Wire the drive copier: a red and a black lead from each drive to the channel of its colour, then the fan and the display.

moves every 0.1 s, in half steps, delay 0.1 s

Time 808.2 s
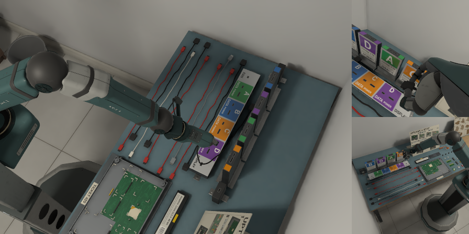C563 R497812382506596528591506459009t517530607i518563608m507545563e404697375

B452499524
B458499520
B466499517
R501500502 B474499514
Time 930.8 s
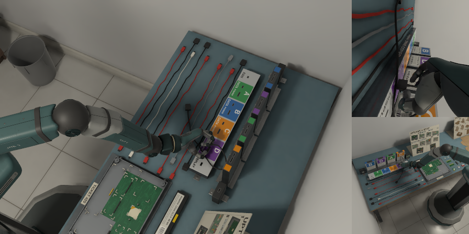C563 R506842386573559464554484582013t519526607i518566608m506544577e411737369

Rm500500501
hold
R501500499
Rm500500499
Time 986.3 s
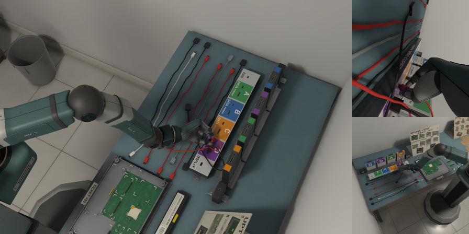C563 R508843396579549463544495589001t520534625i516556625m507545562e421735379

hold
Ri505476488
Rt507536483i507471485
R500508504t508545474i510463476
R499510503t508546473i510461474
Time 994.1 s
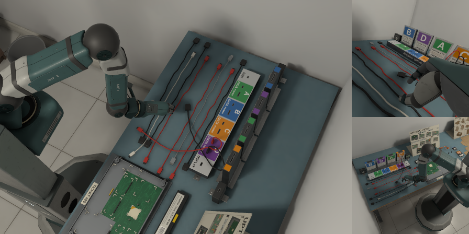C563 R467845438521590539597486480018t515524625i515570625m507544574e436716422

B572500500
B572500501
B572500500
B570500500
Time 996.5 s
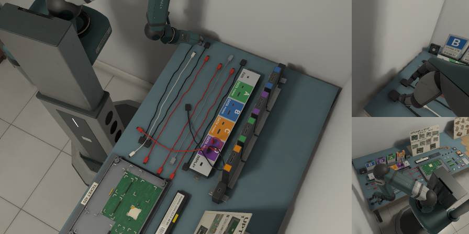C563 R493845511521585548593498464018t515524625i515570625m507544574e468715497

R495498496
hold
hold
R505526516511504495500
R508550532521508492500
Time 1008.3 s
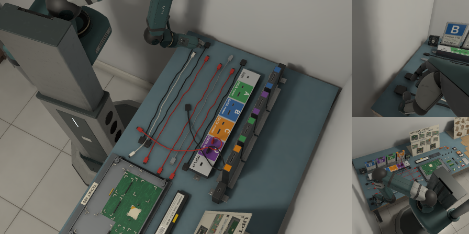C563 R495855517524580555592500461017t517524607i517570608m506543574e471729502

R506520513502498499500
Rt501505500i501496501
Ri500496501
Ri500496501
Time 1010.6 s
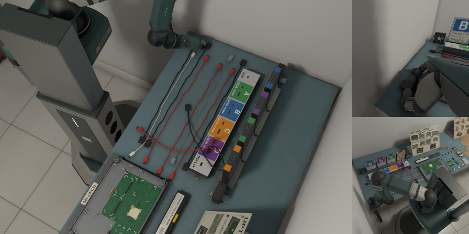C563 R496858519523580556593499462009t518530606i518564608m506545564e471731503

R497492499
R498476497
R500456496500502500500t499509496i501489494m500500499
R501444490t499505497i501492496
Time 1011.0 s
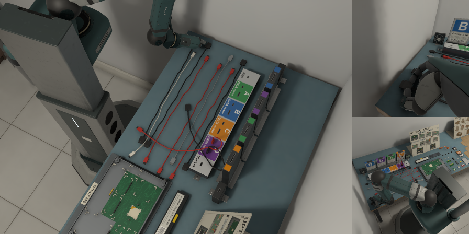C563 R496855519523580556593500462009t518530607i519563608m506545564e470726502

R504436476500506500500t499504498i501493497
R510434459500510500500
R515440441500516500500
R518446427500518500500
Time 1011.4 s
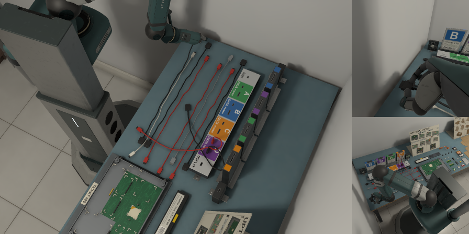C563 R498841513526580554590499457009t518530607i518563608m506545563e467712495

R517452421500520500500
R513458423500520500500
R507476451500512500500
R503492482
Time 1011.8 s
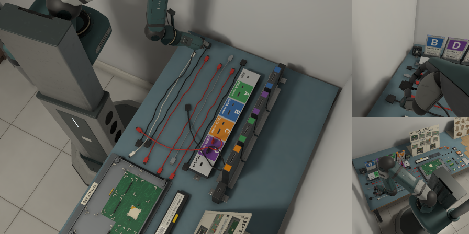C563 R501831497534580550583500444009t517530607i518563608m506545563e464703485

R501500497
hold
R499500498500500500500
hold
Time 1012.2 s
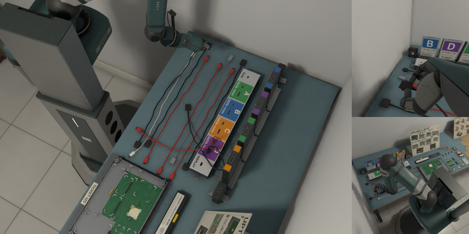C563 R501831496534580549583499444009t517530607i518563608m506545563e464703484

hold
hold
R499500498
hold
hold
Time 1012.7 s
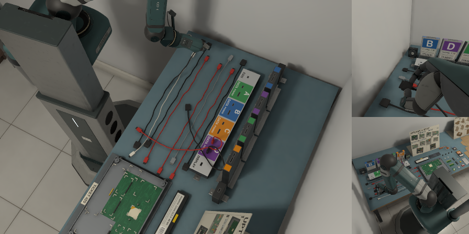C563 R501831496534580549583499444009t517530607i518563608m506545563e464703484

hold
B498500500
B491500500
B482500500
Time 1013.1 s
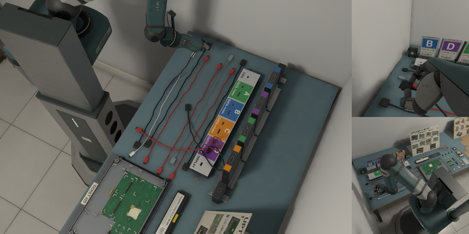C563 R501831495534580549583499444009t517530607i518563608m506545563e464703483

B472500500
B463500500
B455500500
B448500500
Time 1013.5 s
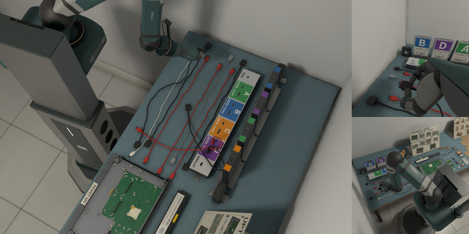C563 R495831481534580549583499444009t517530607i518563608m506545563e458703469

B442500500
B436500501
B433500501
B431500500
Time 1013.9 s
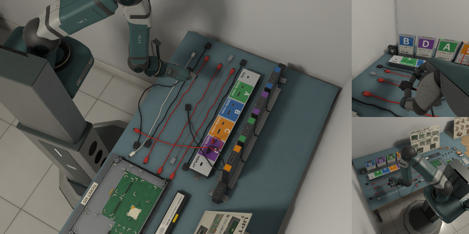C563 R485831456534580549583499444009t517530607i518563608m506545563e448703445

B430500500
B430500500
B432500501
B435500500
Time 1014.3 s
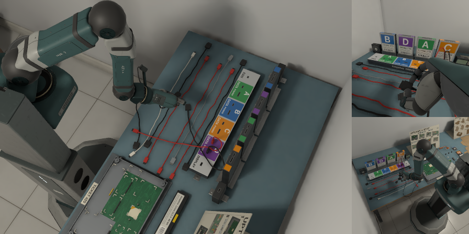C563 R473831429534580549583499444009t517530607i518563608m506545563e437703417

B440500500
B446500500
B452500501
B460500500
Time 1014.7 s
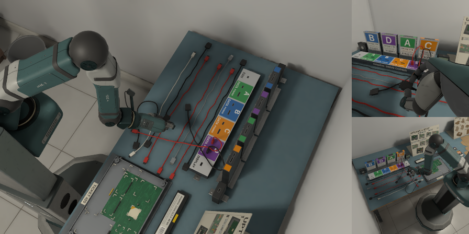C563 R464831407534580550583499444009t517530607i518563608m506545563e428703396

B469500500
B478500500
B488500500
hold
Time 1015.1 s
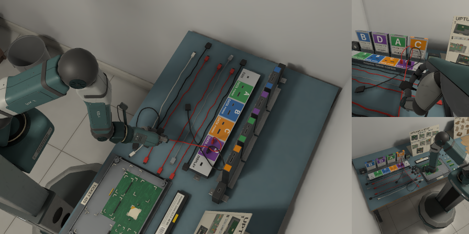C563 R460831398534580550583499444009t517530607i518563608m506545563e424703386

hold
hold
hold
hold
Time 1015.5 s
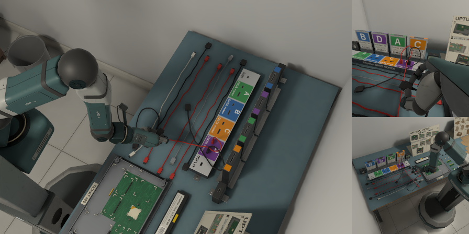C563 R460831398534580549583499444009t517530607i518563608m506545563e424703386

Rt500504499i501493496
hold
hold
hold
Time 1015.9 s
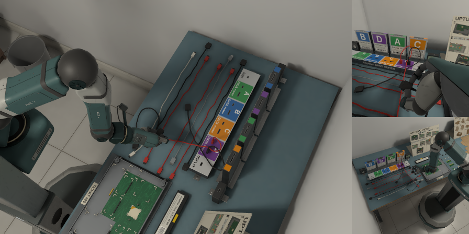C563 R460831398534580549583499444009t517529608i518562607m506545563e424703386

hold
R543492504
R588484509
R608482511t501506497
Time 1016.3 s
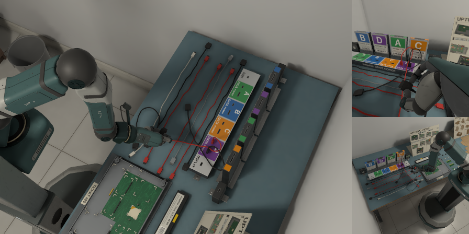C563 R469830399534580550583499444009t517528608i518562607m506545563e423702386

R608482511t501507496i501493497
R605482510t501509495i501492496
R604484508t500510495i501491496
R607484509t500511494i502490495
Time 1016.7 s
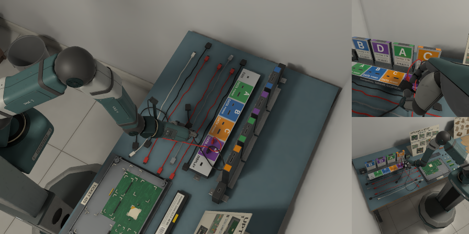C563 R492826401534580550583500444009t518529608i518562607m506545563e423702387

R605480510498498501500t500512494i502489495
R602476510
R602470510
R602466510
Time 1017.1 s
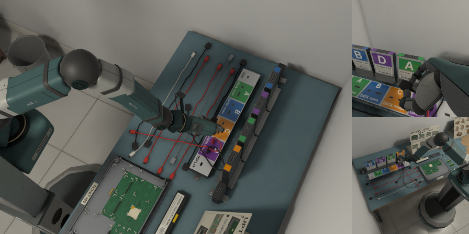C563 R514821404532581550584500445009t518529608i518562607m506545563e425706387

R600464509
R598460510
R596462511
R586480510
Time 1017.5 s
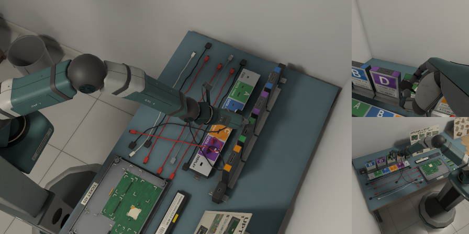C563 R536814407532581550584500446009t518529608i518562607m506545563e429713388

R571504508499500498500
R540526504
R513536499
R501526497t500511494i502491496
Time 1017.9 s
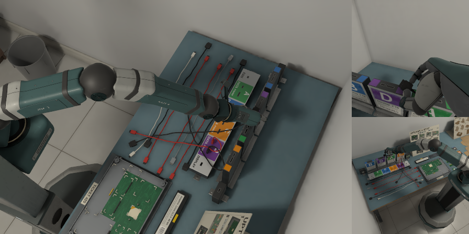C563 R545817408532581550584500446009t518529608i518562607m506545563e432725388

Rt499507496i501494498
Rt499506496i501495498
hold
R500500500500500500500
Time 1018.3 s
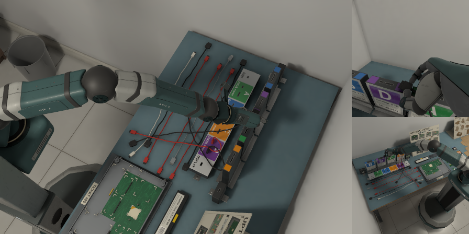C563 R545819408532580550584500446009t518529608i518562607m506545563e432726388

hold
hold
hold
R500502500495496503500t499504498
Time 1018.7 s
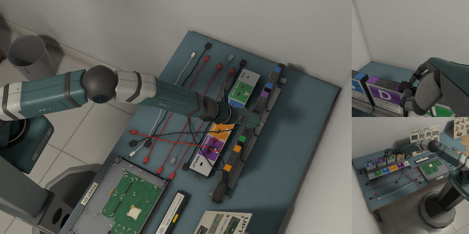C563 R545819408532580550584500446009t518529607i518562608m506545563e432726388

R500504500491492505500t499503498i500496498
R500504500500500500500m500500501
R498506501510508494500t499502498i500497499m500500502
R498508501514510492500m500500503
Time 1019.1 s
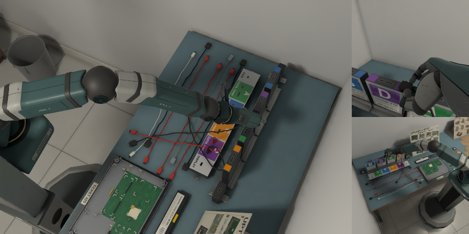C563 R545819408533580550584500446009t518529607i518563608m506545564e432726388

R500510500514510492500
R500512500
R500516500i501496498
R501516502t499502499
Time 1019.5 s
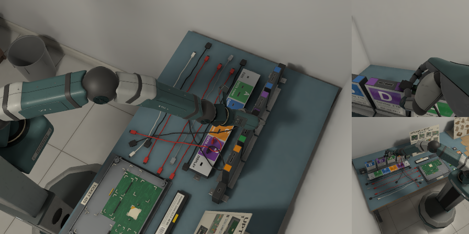C563 R546821408538576553581500442009t518530606i518563608m506545566e433727388

R501516502i501495498
hold
R499510503500500500500
hold
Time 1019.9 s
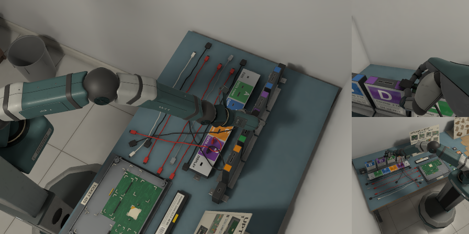C563 R546822408538576553581500442009t518530606i518563607m506545566e433728388

hold
hold
hold
R500506500
Rt499504499i501494498
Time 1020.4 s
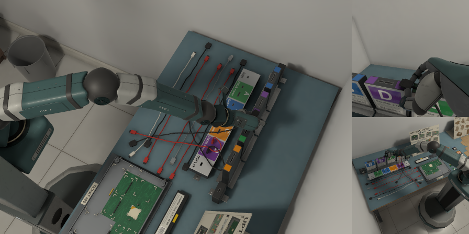C563 R546822408538576553581499442009t518530606i518563607m506545566e433728388

R501504502t499508497i502490496
R499502503t499509496i502489495m500500499
Rt499510496m500500498
hold
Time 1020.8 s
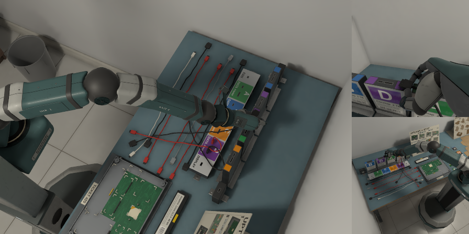C563 R546822408538576553581500442009t518530606i518563607m506545565e433728388

Rm500500498
R500504500
R500500500t500511496i502488494
R498486501t500512495i502487493
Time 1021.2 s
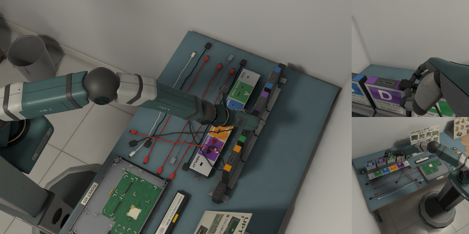C563 R546821408538576553581500442009t517530607i518563608m506545563e433728388

R495470503t500510496i502488494
R483458506494494499500t500506498i501491496m500501499
R469460507486488497500t500505498i501493497
R462474507477482498500t501505498
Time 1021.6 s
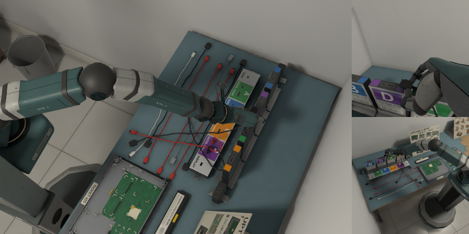C563 R542814409537578551584496445009t516530607i518563608m506545562e431719389

R460490504473478498500
R459502502470476497500
R458504500472476496500
R458504500472478496500
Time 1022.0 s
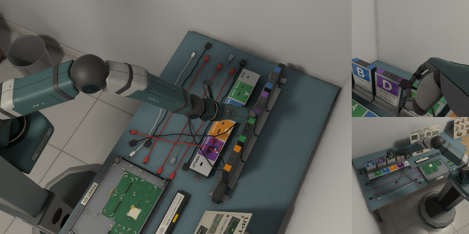C563 R533814408531586539591484462009t517530607i518563608m506546562e428712389

R458504498472478496500
R458504498470476497500
R456502497470476497500
R455502495472478496500
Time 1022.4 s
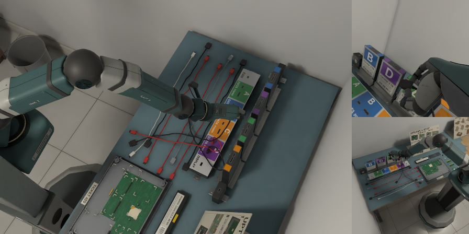C563 R524815407528593525595475482009t517530607i518563608m506546562e425706389

R455500495472478496500
R455500495470478497500
R456502494469478496500
R459502495471478495500
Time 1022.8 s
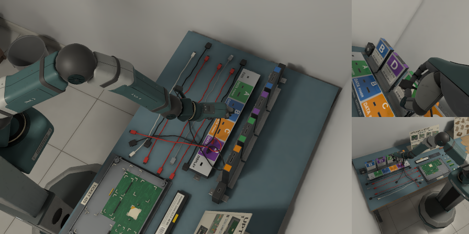C563 R514815405529595509595471504009t517530607i518563608m506546562e422701389

R464504494472478496500
R471506495470478497500
R479510497470478497500
R486516500472478496500
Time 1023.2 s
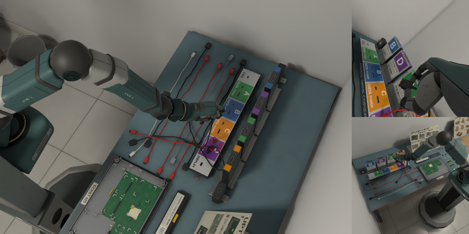C563 R508816403532595493592471527009t517530607i518563608m506546562e421699390

R493518500471478495500
R499520503471476495500
R505522504472476496500
R510524505472478496500
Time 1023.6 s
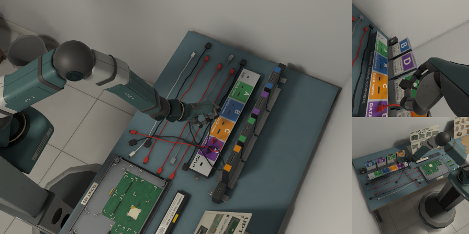C563 R508820403538590479585476547009t517530607i518563608m506546562e422702391

R513526506471478495500
R515526505471476495500
R513526506471478495500
R513526506472478494500
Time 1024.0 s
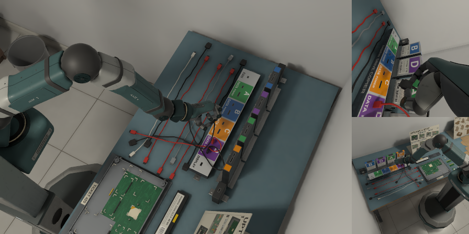C563 R511826404545583467574485565009t517530607i518563608m506546562e425707393

R513526506472478494500
R513526506471478495500
R511524507471476495500
R510524508470476493500
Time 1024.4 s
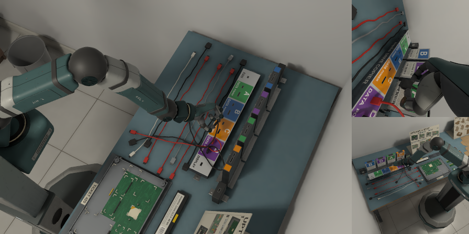C563 R514831404555572459562498579009t517530607i518563608m506546562e428713394

R511526510471478492500
R512532509472478494500
R511536507474480495500
R505542504482486497500
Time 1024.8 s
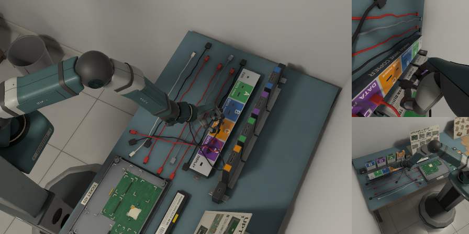C563 R517837406565560454548513586009t517530607i518563608m506546562e430721396

R501544502
R501528502
hold
R498500501
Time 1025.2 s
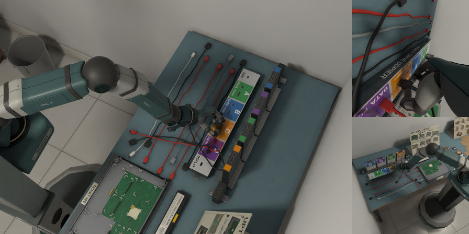C563 R518843406567559454546515587009t517530607i518563608m506546562e431726397

hold
hold
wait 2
Rt500504499i502492496
R501500502
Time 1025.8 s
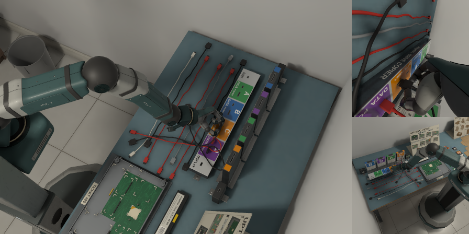C563 R517843406567559454546515587009t517530607i518563608m506546562e431726397

hold
hold
hold
R497500499497498488500t500507497i501491495
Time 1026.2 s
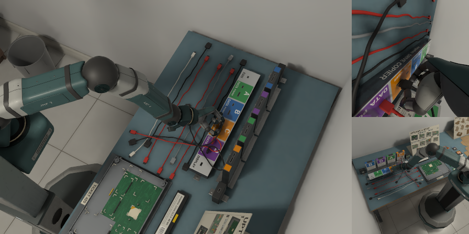C563 R518843406567559454546515587010t517529607i519562608m506546562e431727397

R496500498496496479500m500499500
R496502498497496483500t501509496i502490494
R499504498t501508497i502491495
R500506500
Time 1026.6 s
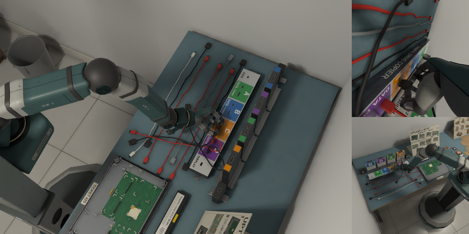C563 R517843406574550455546512588009t517529607i519562608m506545562e432729397

R501504502
hold
R501502502502500499500
R500506500505502497500t501507497
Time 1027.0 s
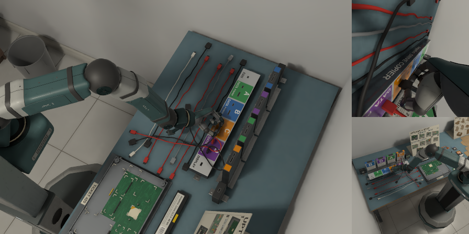C563 R517844406574550455546512588009t517530607i519562608m506545562e432730397

R497510499510504496500t502508497i501490495
R497510499508504497500t502510496i501488493
Rt503512495i502487492
R500508500t504514494i503485491
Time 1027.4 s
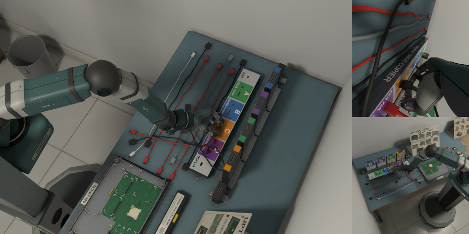C563 R517844406574551456548507587009t515530607i518562607m506545562e432731397

Rt504515493i503484490
R500508500500500500500t504517492i503482489
hold
hold
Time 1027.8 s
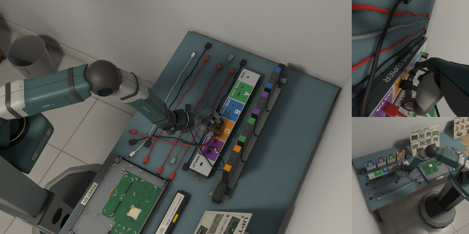C563 R517844406574551456548506587008t515530607i522562608m506545562e432732397

Rt505517492
hold
hold
hold
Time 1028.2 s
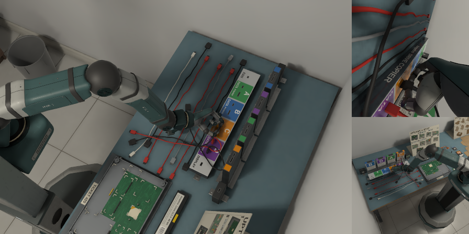C563 R517844406574551456548506587008t516530607i521562608m506545562e432732397

hold
hold
hold
R500504500t506518491i501481488
R500502500t506519491
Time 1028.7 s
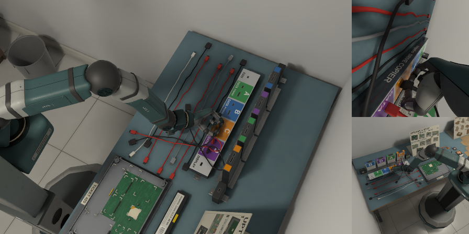C563 R517844406574551456548506587008t516530607i521562608m506545562e432731397

R501500502502500499500i502481487
R504502502503502498500t505520490
R503504501503502498500
R501506502503502498500i504482489
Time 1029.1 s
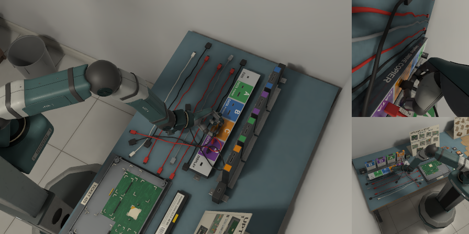C563 R517844406574551456549505587009t518529607i518562607m506545562e432732397

R501506502503502498500
hold
hold
R501508502498500501500t504523488i505481487
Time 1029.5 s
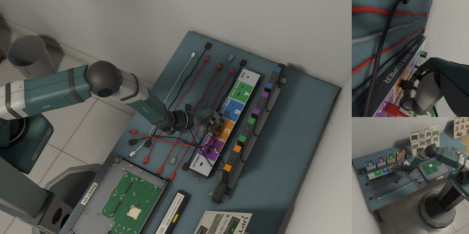C563 R517844406574551456549503587009t518529607i518562607m506545562e432732397

R501510502t504525487i505479486
R500512500t504525486i505479485
R500514500
R500516500
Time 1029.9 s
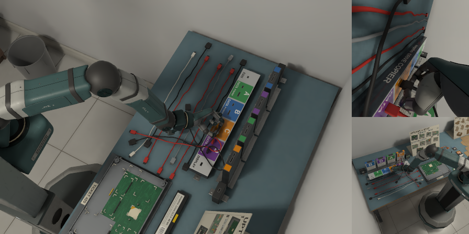C563 R517844406574551456549504587009t518529607i518562607m506545562e432732397

R500516500500500500500
R500514500
hold
hold
